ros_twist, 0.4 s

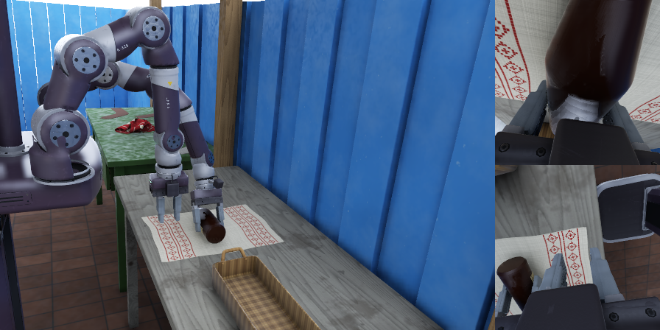R 315 -144 149, 1 0 -100, -100 -1 -1, 33. L 476 -31 35, -1 -47 -88, 100 0 -1, 68. Base. Camera 80 -1127 653, 40 86 -32, 91 -40 7

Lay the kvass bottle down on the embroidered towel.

right_twist: {linear: {x: -0.001, y: 0.000, z: 0.000}, angular: {x: 0.00, y: 0.00, z: 0.00}}
right_gripper: {position: 0.033}
left_twist: {linear: {x: -0.002, y: -0.001, z: -0.021}, angular: {x: 0.00, y: 0.00, z: 0.00}}
left_gripper: {position: 0.058}
cmd_vel: {linear: {x: 0.000, y: 0.000}, angular: {z: 0.000}}
